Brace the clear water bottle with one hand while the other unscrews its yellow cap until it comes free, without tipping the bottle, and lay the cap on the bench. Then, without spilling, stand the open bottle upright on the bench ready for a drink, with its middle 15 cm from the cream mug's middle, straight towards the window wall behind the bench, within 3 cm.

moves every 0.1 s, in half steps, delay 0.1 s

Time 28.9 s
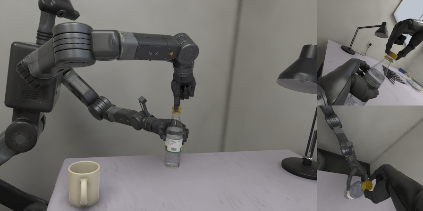C511 R519544471500600501513499599014t515527624i515567625m507545563r490543556l478542551e448499414 L519573473515520403403520489051t516487624i521419625m505423625r488426621l473425609e433574572

R497492500
hold
R497496500500500500500
hold
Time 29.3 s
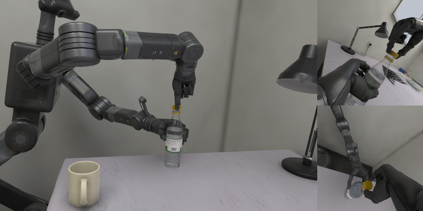C511 R519544471500600500506500600014t515527624i515567625m507545563r490543556l478542551e450498417 L519573473515520403403521489051t515487624i521419625m505423625r488426621l473425609e433574572

hold
R499486499
R502472493500502500500
R512464472500506500500 L499498501
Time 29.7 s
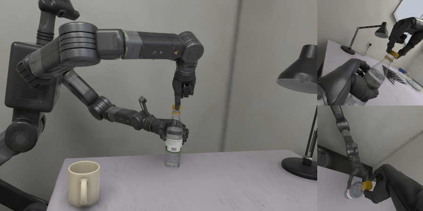C511 R519543470500600500506500600014t515527624i515567625m507545563r490543556l478542551e451498417 L519573473515520403403520489051t515487624i521419625m505423625r488426621l473425609e433574572

R521470449500510500500 L499496501t500474495i499514498m500510497
R532496424500514500500 Lt500491499i500505499m500503499r500501500
R537526411499516499500 L496496501t500501500i500499500m500499500r500499500l500499500
R535564416499516499500 L496496504t500501500i500499500m500499500l500498500
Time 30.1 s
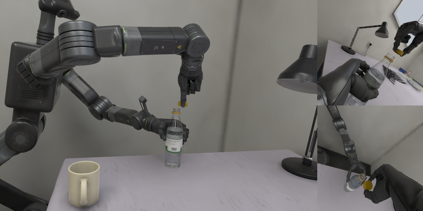C511 R524539460500600501513500599014t515527624i515567625m507545563r490543556l478542551e450497417 L519573473515521403403520489054t515489624i521418625m505422625r488426622l473425609e433574572

R528588434499514499500 Lt500501500i500499500m500499500r500498500l500497500
R518606458500512500500 L497496506i500498500m500498500r500498500l500497500
R509612475500510500500 L497496506t500504500i500495500m500495500r500493500l500493500
R503618486499510499500 L496494513t500509500i500489500m500489500r500486500l501488500
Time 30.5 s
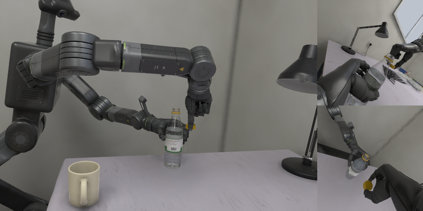C511 R529556448500600501521500598014t515527624i515567625m507545563r490543556l478542551e451503415 L519573473515521403403520489060t515492624i521415625m505418626r488423622l472422609e433574573

R500618492499508499500 L494494523t500513500i500486500m500485500r500482500l500486498
R499620496 L491492537t500511500i500490501m499486500r500485500l500488496
R499616501500504500500 L489492549t500506500i500495500m499493500r500491500l500491496
R497600503 L488484562t500501500i500501500
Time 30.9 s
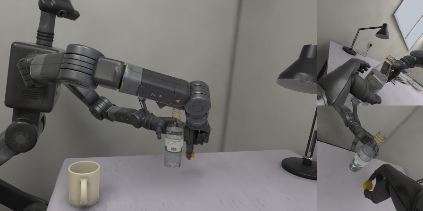C511 R530579446500600500526500597014t515527624i515567625m507545563r490543556l478542551e452511415 L518572478516521403403520489090t515506624i521399626m504402626r488403622l473407608e432575577

R497574503 L486480572i500502500l499495498
R497538500 L486472578i500497498
L486470575i500495498e492502566
L488470562i500495498e491502551
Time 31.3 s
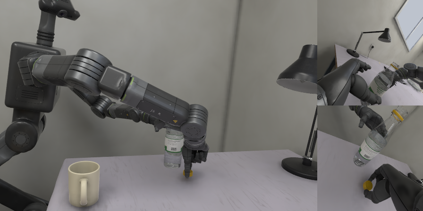C511 R530592447499600500527500596014t515527624i515567625m507545563r490543556l478542551e456514418 L516568491516521403403520489088t515505624i521404627m504401626r488401622l472401605e431576590

L491476545i500497498e490504532
L494486525i500497498
Li500497498
L497498503i500495498
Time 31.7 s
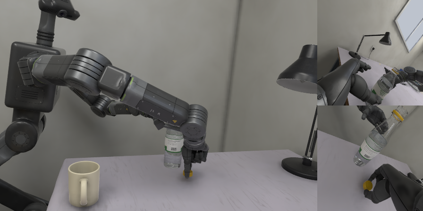C511 R530592447500600500527500596014t515527624i515567625m507545563r490543556l478542551e456514418 L514565499515521403403520489087t515505624i521405627m504401626r488401622l472401605e429577597

hold
R499496501
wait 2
R499504501
R497512500
R497516500
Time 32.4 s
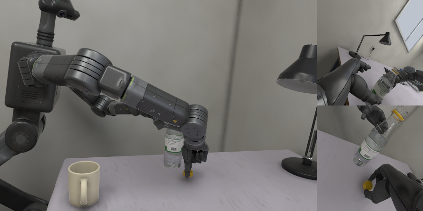C511 R530592447500600500527500596014t515527624i515567625m507545563r490543556l478542551e456514418 L514565499515521403403520489088t515505624i521404627m504401626r488401622l472401605e429577597

R497516503e513498513
R497512503e508496511
R497508503t500514497i502485496e507496510
Rt500505499i501495499e503498506
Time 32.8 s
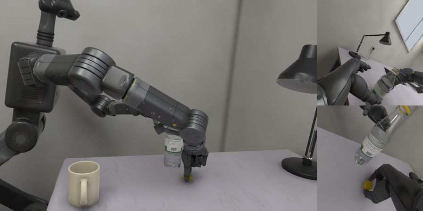C511 R530596447500600500527500596014t515527624i515567625m507545563r490543556l478542551e458514420 L514565499515521403403520489088t515505624i521404627m504401626r488401622l472401605e429577597

R497498500t501500500i500501500
R497496500t500499500i500502500
R499492501t500499500i500502500
R497480503t500498500i500502500
